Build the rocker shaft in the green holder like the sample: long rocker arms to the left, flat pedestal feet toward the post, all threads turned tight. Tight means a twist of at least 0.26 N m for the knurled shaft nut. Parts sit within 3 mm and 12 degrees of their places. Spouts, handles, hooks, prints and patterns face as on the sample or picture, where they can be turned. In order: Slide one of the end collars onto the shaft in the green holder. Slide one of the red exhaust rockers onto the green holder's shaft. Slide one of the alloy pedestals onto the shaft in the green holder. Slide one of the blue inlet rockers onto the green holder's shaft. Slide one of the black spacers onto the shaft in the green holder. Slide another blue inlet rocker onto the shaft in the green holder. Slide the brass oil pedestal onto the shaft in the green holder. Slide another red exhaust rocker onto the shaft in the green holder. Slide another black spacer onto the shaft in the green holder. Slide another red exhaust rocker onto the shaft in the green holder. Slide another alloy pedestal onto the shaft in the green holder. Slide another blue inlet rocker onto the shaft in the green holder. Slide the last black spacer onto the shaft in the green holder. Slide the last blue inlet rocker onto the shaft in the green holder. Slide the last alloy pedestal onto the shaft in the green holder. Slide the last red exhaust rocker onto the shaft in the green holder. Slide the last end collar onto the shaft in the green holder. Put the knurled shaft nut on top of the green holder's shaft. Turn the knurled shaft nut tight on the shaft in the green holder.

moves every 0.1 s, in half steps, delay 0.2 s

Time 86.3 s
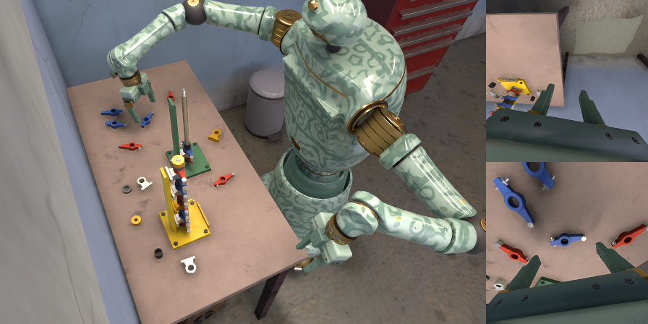C553 R428742485523597493532499595106e471666531 L552712338459591489524500403048e644679342

R507558506
R503550503
R502528499
R500510500500500500500
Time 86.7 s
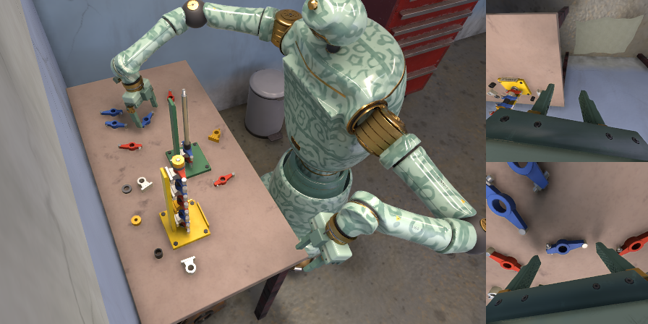C553 R430753486523597492533500594106e471671531 L552712338459591489524499403048e644679342

hold
hold
hold
R501500502500500500460
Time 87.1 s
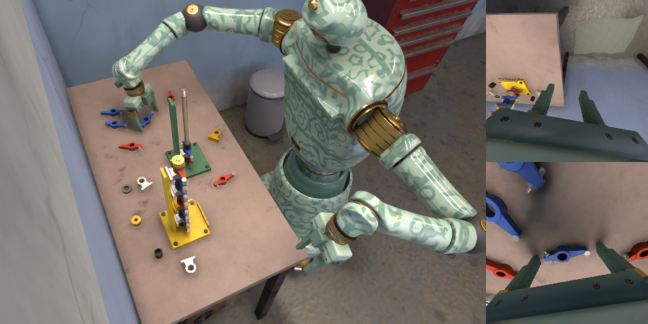C553 R430754486523597492533500594106e471672530 L552712338459591489524500403048e644679342

R501500502500500500460
R502500499498500501460
R501500497498500501490
R503492497500502500490
R505476496500508500490
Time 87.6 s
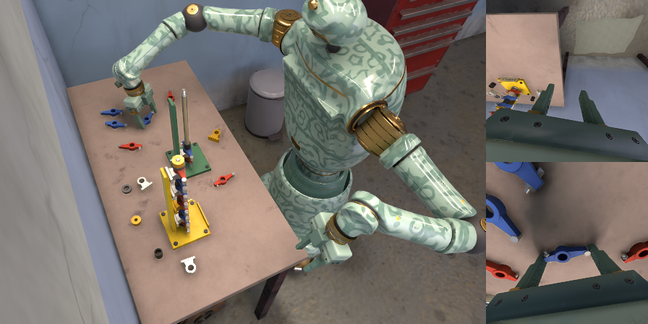C553 R430754486523597492533500594081e471672530 L552712338459591489524499403048e644679342

R511472495500516500500
R518482492500526500500
R521494488499534498500
R520496486497536499500
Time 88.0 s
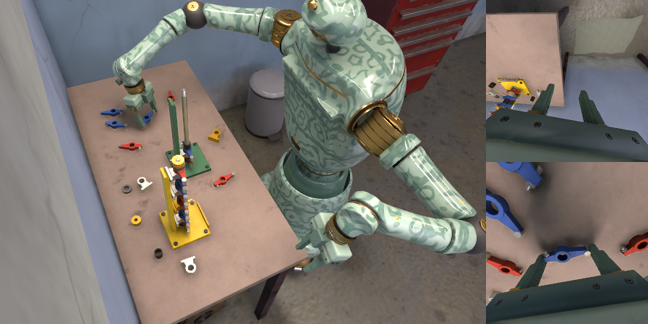C553 R432751485522597490544500590081e471669533 L552712338459591489524499403048e644679342

R521496488500536500500e505484520
R523498487500536500500e506482517
R522498486499534498500
R523498487499534498500
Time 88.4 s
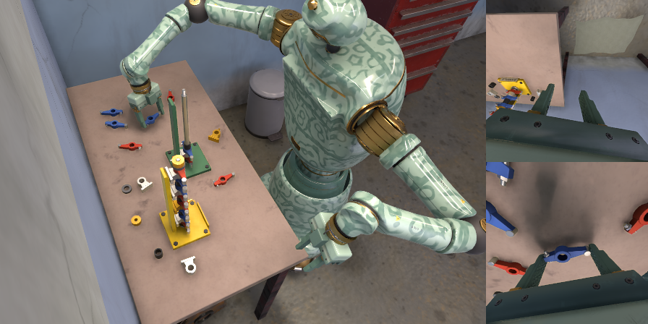C553 R437750482518597484567500574081e472666538 L552712338459591489524499403048e644679342

R523498487500536500500
R523496487500536500500
R523498487499534498500
R521498488499534498500
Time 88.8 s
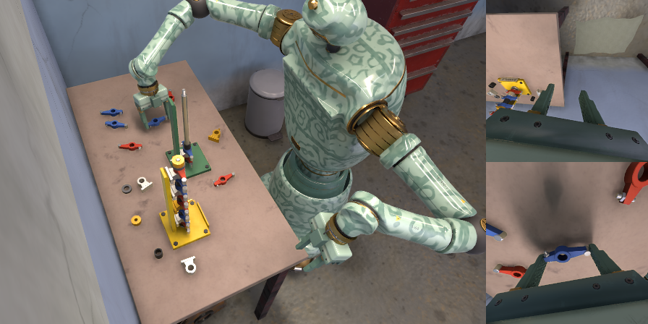C553 R441750479513597480582500557081e474664541 L552712338459591489524500403048e644679342

R523498487499534498500
R523498487500536500500e505496511
R523498487500536500500e504496509
R523498487500536500500e503498507
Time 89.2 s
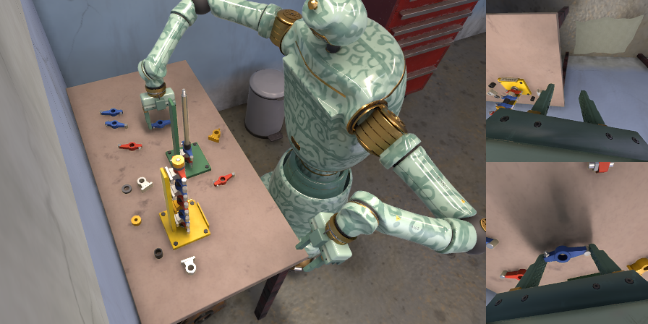C553 R445750476508597477594500534081e475663544 L552712338459591489524499403048e645679342

R523498487499534498500e502504510
R523498487499534498500e502504505
R517506490500528500500e500504500
R510516493500518500500
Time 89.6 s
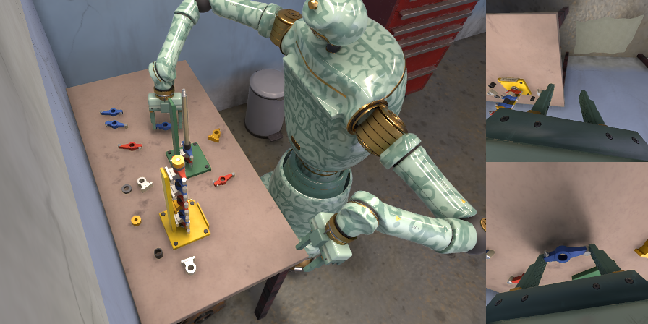C553 R451751473501597475600500504081e475663545 L552713338459591489524499403048e644679342

R505524498502510499500
R502516499500504500500
R503506501
hold
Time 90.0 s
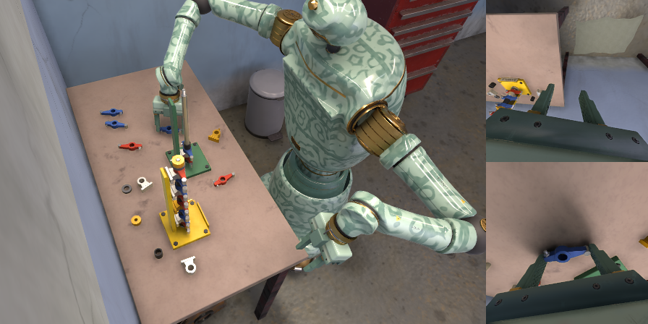C553 R452754472499597476600500495081e475664544 L552712338459591489524499403048e644679342

hold
R500502500500502500527
hold
hold
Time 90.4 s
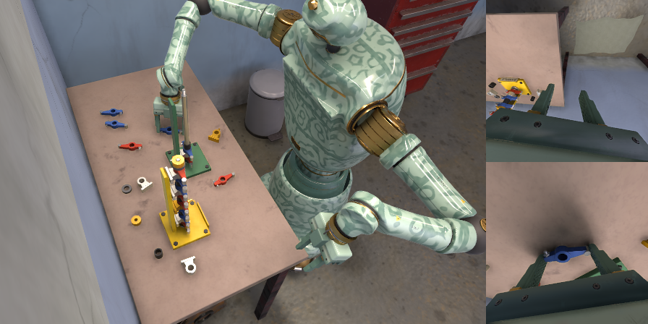C553 R452754472498597476600500494092e475665544 L552712338459591489524500403048e644679342

hold
R503500501
R503494501494500501500
R502488499485500500500
R500486500476498500500
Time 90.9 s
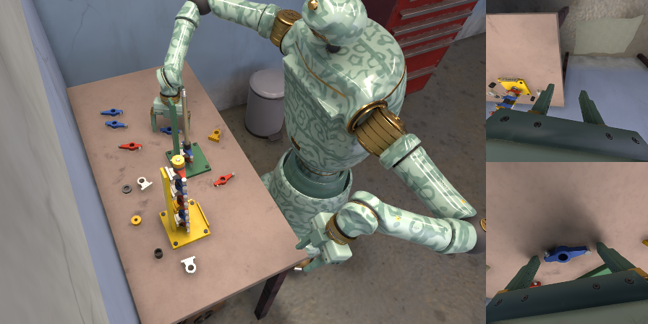C553 R452754472499597475600500494108e475665545 L552712338459591489524500403048e644679342

R500488500470498503500
R500492500469500503500
R499496498466500502500
R499500498466500502500
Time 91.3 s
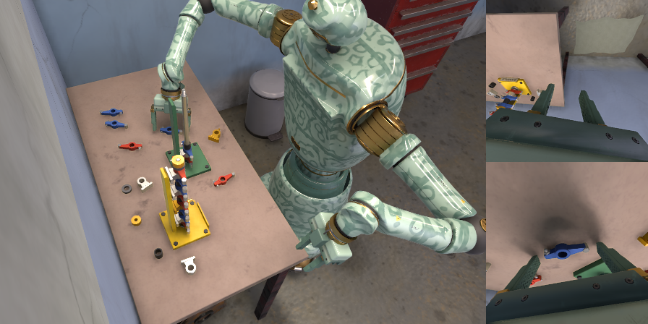C553 R452752472498589455600500495108e480668554 L552712338459591489524500403048e644679342

R500502500468500502500
R500502500474500501500
R498504501483500501500
R498502501492500502500
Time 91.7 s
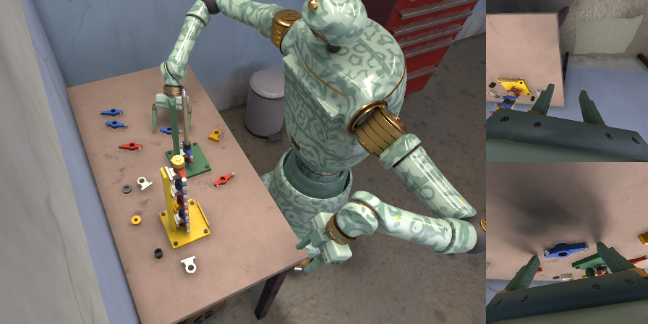C553 R452752471497578438600500495108e485674561 L552712338459591489524500403048e644679342

hold
hold
R502500499
hold
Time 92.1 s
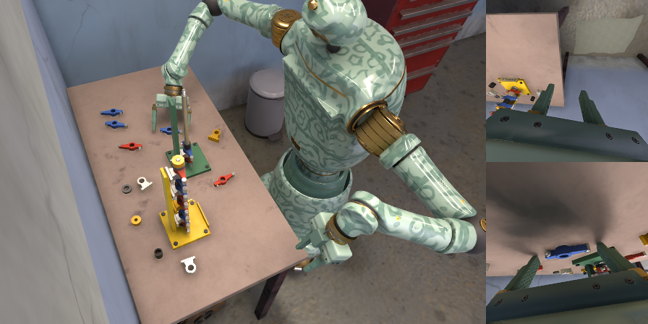C553 R452753471497575434600500495108e486675562 L552712338459591489524499403048e644679342

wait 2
R500498500498500501460
R500498500498500501460
R501500502500500500460
R501500502500500500490
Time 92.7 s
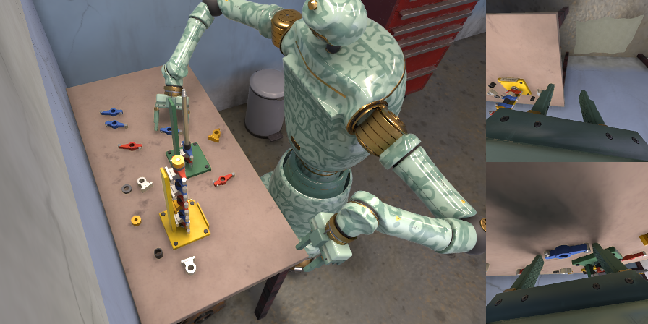C553 R452753471496574433600500495081e486675562 L552712338459591489524499403048e644679342

R501486502500500500490
R503460501500500500490
R503430497500504500500
R505408496500512500500e513458518
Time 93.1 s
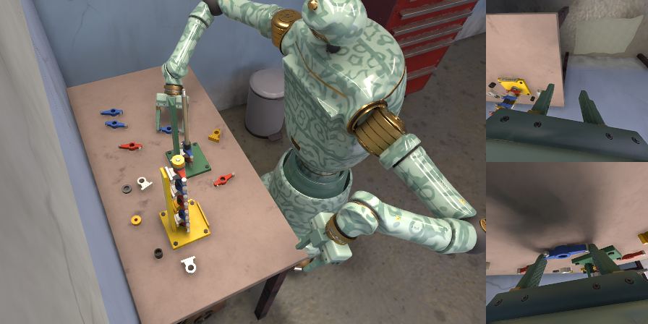C553 R452748471496574433600500494081e487674563 L552712338459591489524499403048e644679342

R507400490500520500500
R510402484499528498500
R513404481499532498500
R512406479499534498500
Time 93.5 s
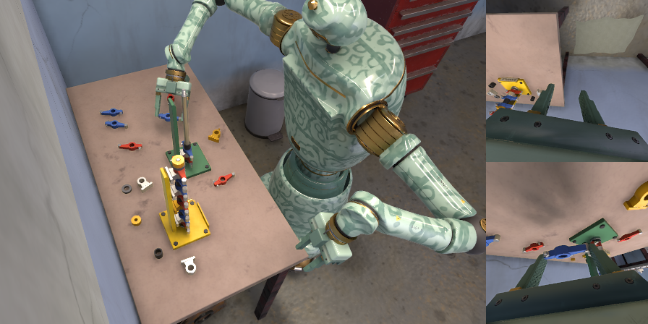C553 R453727469485574435597500477081e490666567 L552712338459591489524499403048e644679342

R512406479499536498500
R512408479499538498500
R511408480499538498500
R512408479499536498500
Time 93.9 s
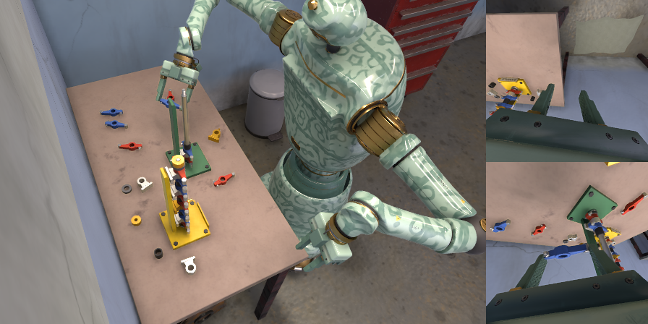C553 R455709465470574440589500455081e490660567 L552712338459591489524499403048e644679342

R512408479499536498500e481442463 Le500500500
R512408479500536500500e481432454
R512408479500536500500e487424451
R512408477499536498500
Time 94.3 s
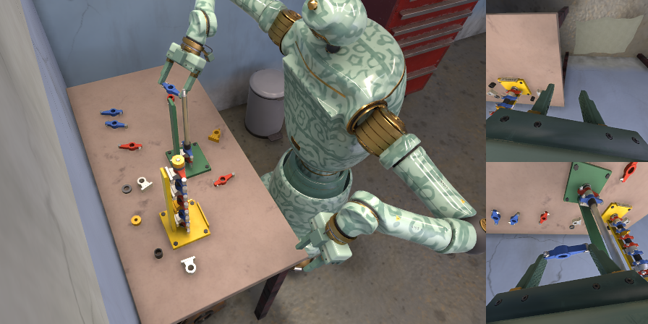C553 R457689460455575451574500433081e486648560 L552712338459591489524499403048e644679342

R514412474499536498500
R518416463500534500500
R528434445500528500500
R537464426500520500500
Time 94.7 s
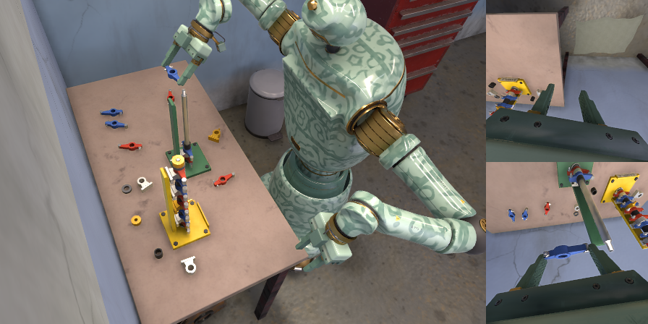C553 R460670454444575464554500416081e485630546 L552712338459591489524499403048e644679342

R536490424498512501500
R528502437
R519504460
R510504484
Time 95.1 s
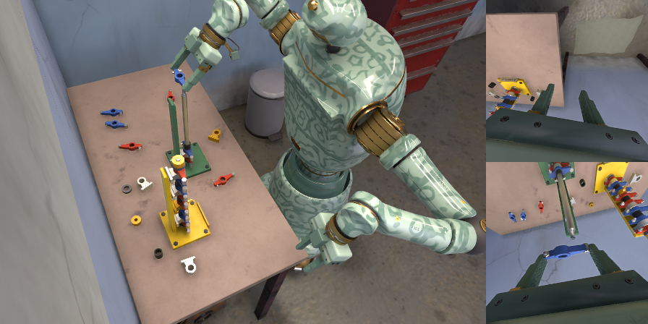C553 R467666439440574470544500410081e487617526 L552713338459591489524499403048e644679342

R503500497
hold
hold
hold
R503508501502498499500
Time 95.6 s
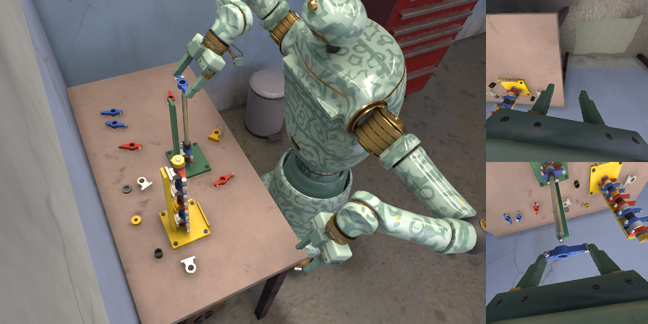C553 R468666437440574470545499411081e487617524 L552712338459591489524499403048e644679342

R504516500502494499500
R502520499
R503520501
R503512501
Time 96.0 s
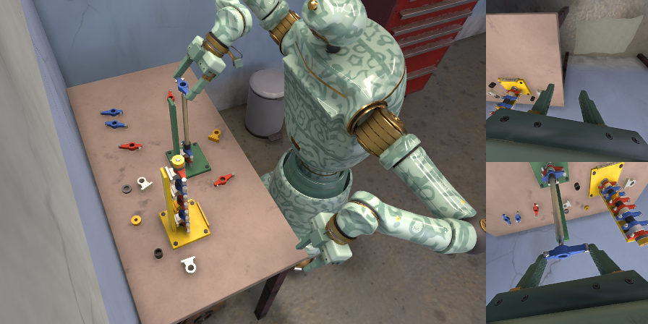C553 R468670437441575469547500412081e486619524 L552712338459591489524499403048e644680342

hold
hold
R501518502
R501540502
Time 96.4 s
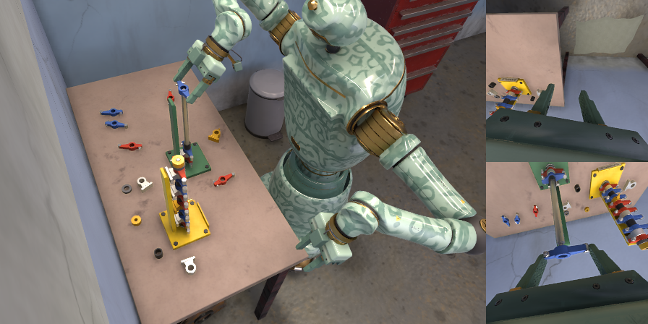C553 R468671437442575469547500412081e485619524 L552712338459591489524499403048e644680342

R500566500
R500584500
R501600502
R501606502500500500500
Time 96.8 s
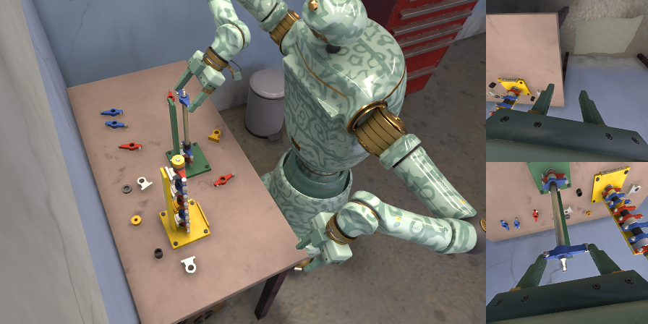C553 R469685437441575469547500412081e481624521 L552712338459591489524499403048e644679342

R501608502
R501608502
R501608502
R501600502
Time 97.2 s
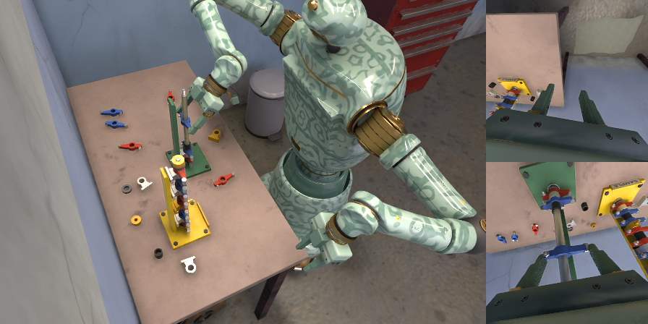C553 R469711437441575469547500412081e474637514 L552712338459591489524499403048e644679342

R501576502e487546477
R501548502e494530483
R501520502
R501506502
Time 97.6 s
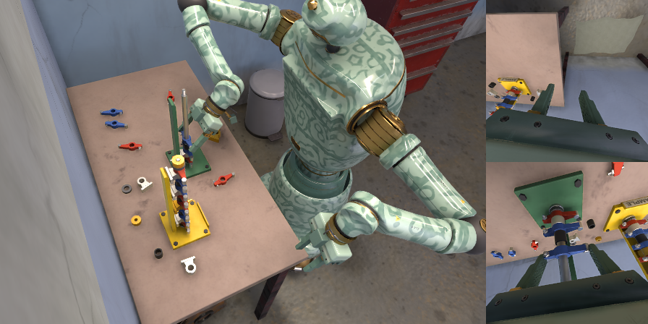C553 R469726437441574469547500412081e471648509 L552712338459591489524500403048e644679342

hold
hold
R501502502499502498525
hold
R501502502500500500500
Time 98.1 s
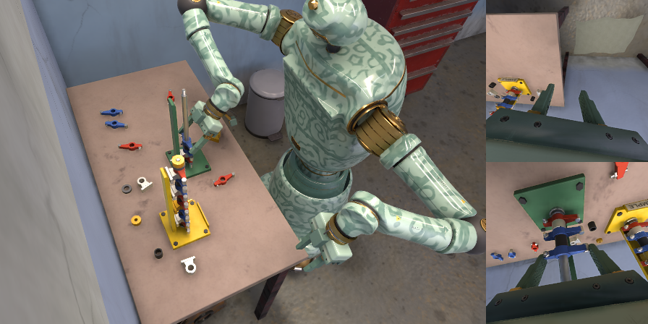C553 R469726437441574469547500412083e471648509 L552712338459591489524500403048e644679342

hold
R514494507
R537488518
R554490532503496497500
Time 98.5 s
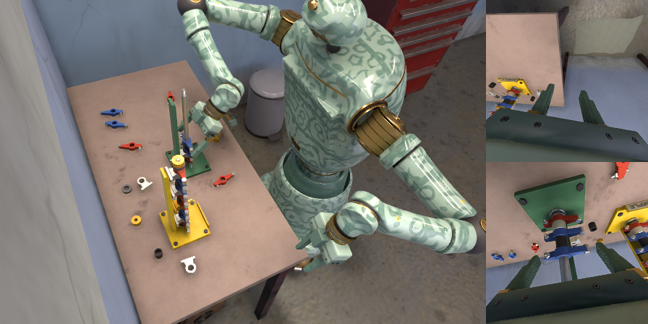C553 R471726438441574469547500412106e471648509 L552712338459591489524499403048e644679342

R558496546506488489500
R548506548510480482500
R531518543513476481500
R519524537517474479500
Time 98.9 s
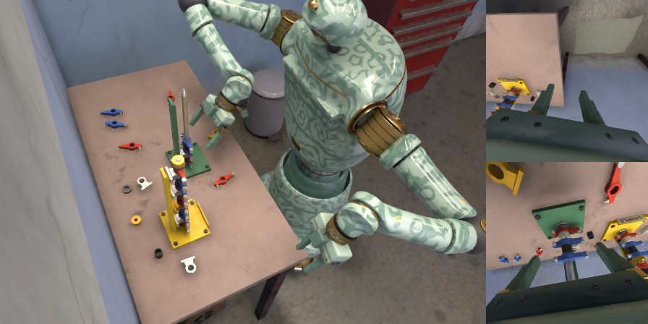C553 R482726447451581467556500417106e471647515 L552712338459591489524500403048e644679342

R515524537519474478500
R515524537519474478500e507498549
R515524537519474480500e508494536
R514524535520472482500e506504532
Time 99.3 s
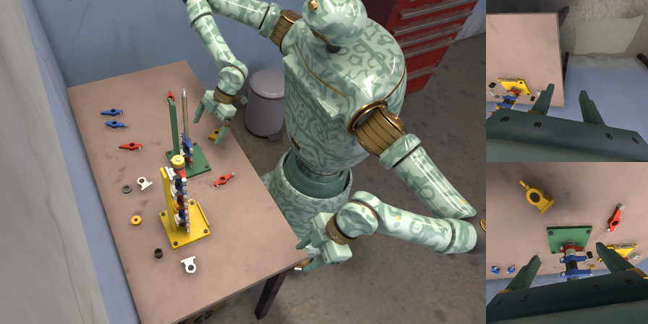C553 R486732455471591471571500430106e472648527 L552712338459591489524500403048e644680342

R515522537521472484500e503520531
R517524538521474484500
R517526536522474486500
R514524535523472487500e499510503
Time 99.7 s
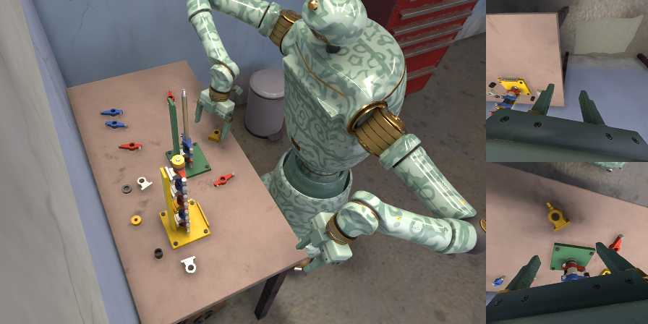C553 R489736462486597480583500444106e473650534 L552712338459591489524499403048e644680342

R514522535525474487500e497520497
R515520533522476490500e496516491
R512516525516482493500e497508488
R507510516511488495500
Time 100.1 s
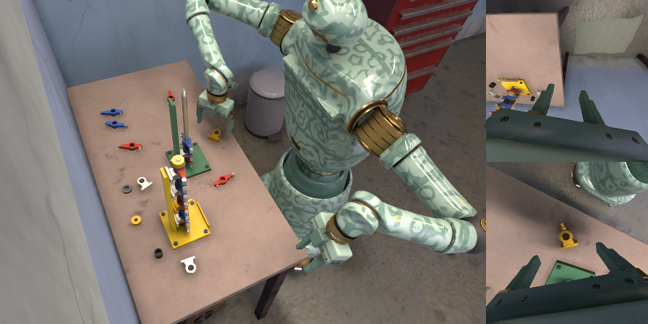C553 R492742470499600496593500462106e472653534 L552712338459591489524499403048e644679342

hold
R501500502
R501500502
hold
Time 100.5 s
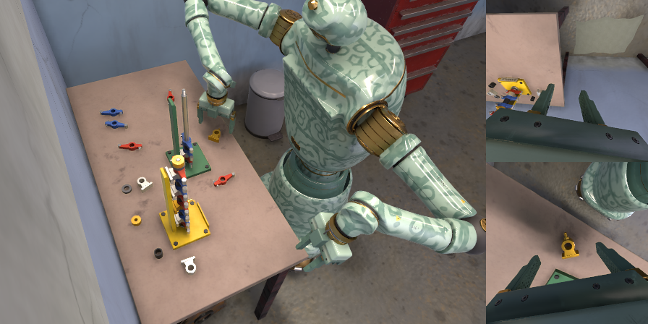C553 R493743472500600500594500466106e472653533 L552712338459591489524499403048e644679342

R500500500502500499500
hold
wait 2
R502524499499500503460
R505548498499500503460
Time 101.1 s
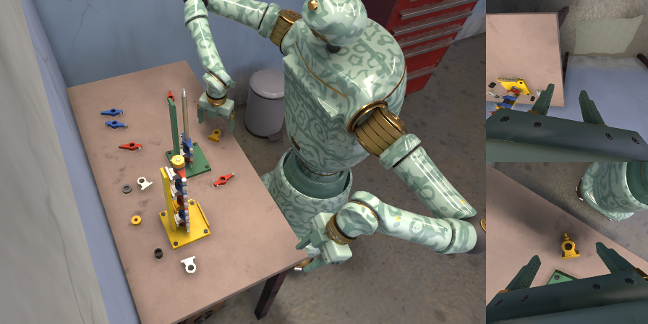C553 R492743472501600501594499466106e472653532 L552712338459591489524499403048e644679342

R505554498498500501461
R502546499e496546500
R501528502e499538507
Re502522508
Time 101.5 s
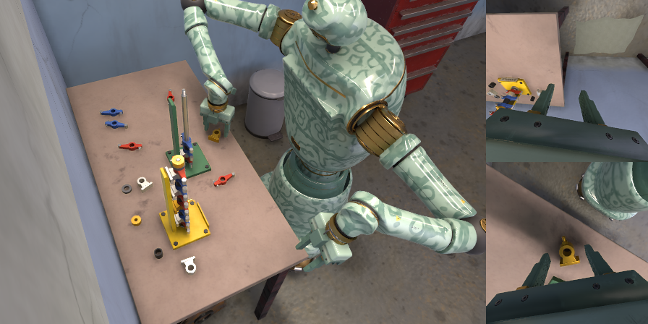C553 R493752471500600500594500466055e470662530 L552712338459591489524500403048e644679342

R500500500
hold
hold
R500500500500500500460
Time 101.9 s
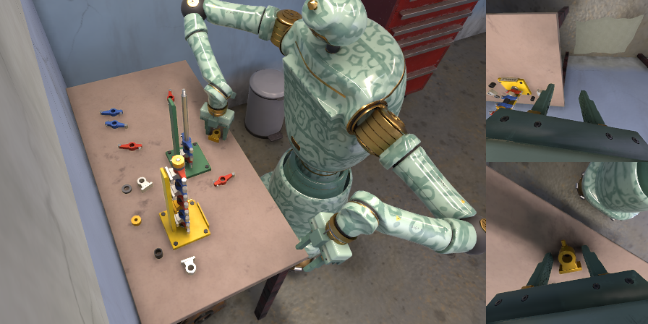C553 R493755471500600500594500466056e470665531 L552712338459591489524499403048e644679342

R500498500500500500460
R500498500500500500460
R500498500500500500490
R500496500500500500490
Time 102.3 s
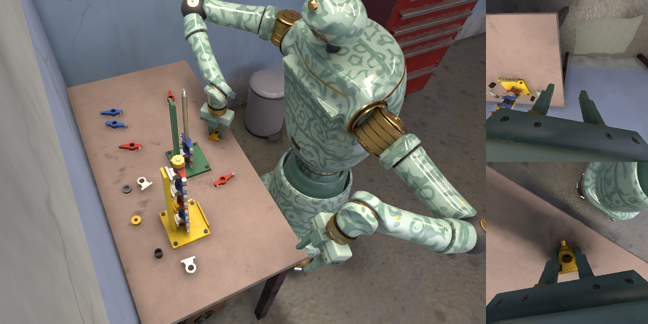C553 R493755471500600500594500466029e470665531 L552712338459591489524499403048e644679342

R494484501500502500490
R483472501
R458476499500506500500
R437490498500508500500
R452510500500506500500
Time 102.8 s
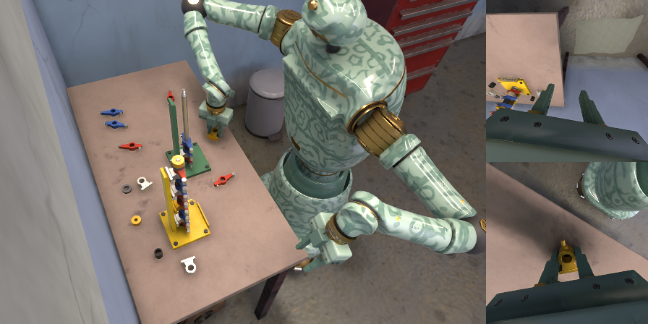C553 R490751471500600500594500465029e471662533 L552712338459591489524499403048e644679342

R478522499
R494520501
R498510501
R501504502
